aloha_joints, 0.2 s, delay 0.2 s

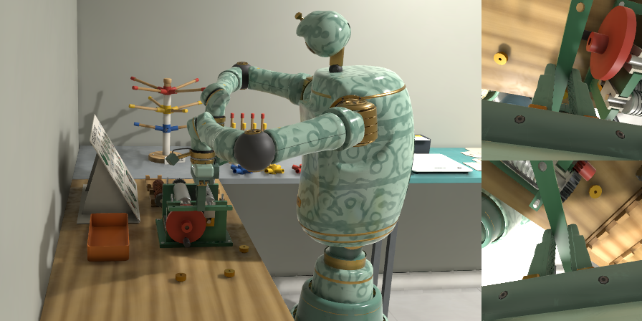R joints 105 49 -102 124 -120 99 -13, 400 -191 186, 0 0 -100, 84 -54 0, 17. L joints 90 36 -89 110 116 -107 -66, 445 131 154, 0 0 -100, 10 -99 0, 17. Torso joints 312. Base. Camera 503 1817 708, -9 -97 -25, -100 8 5
[1.567, 0.627, -1.553, 1.922, 2.032, -1.875, -1.147, 0.16, 1.840, 0.854, -1.779, 2.167, -2.088, 1.720, -0.222, 0.16, 0.312, 0.000, 0.000, 0.000]

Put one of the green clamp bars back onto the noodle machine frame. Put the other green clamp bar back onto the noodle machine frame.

[1.627, 0.438, -1.557, 1.784, 2.093, -1.895, -1.088, 0.07, 1.757, 0.713, -1.694, 1.902, -2.122, 1.771, 0.293, 0.08, 0.312, 0.000, 0.000, 0.000]
